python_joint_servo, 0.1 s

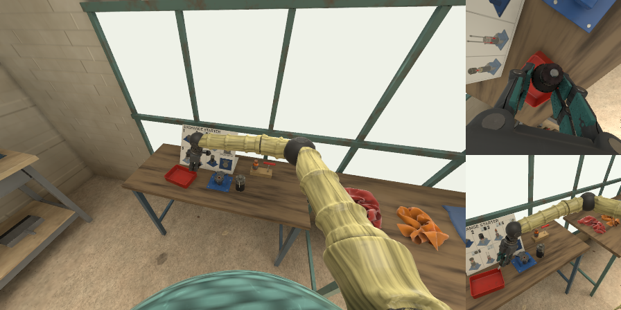R joints 82 14 85 79 -101 -63 -16, 852 161 152, 20 25 -95, -98 13 -17, 40. Torso joints 788. Camera 135 -9 826, 76 -8 -64, -10 -99 0
arm.servo_j([1.439, 0.250, 1.478, 1.387, -1.764, -1.106, -0.287])
arm.gripper.move(0.040)
torso.move(0.788)

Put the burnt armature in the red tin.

arm.servo_j([1.394, 0.251, 1.513, 1.380, -1.793, -1.000, -0.182])
arm.gripper.move(0.030)
torso.move(0.789)
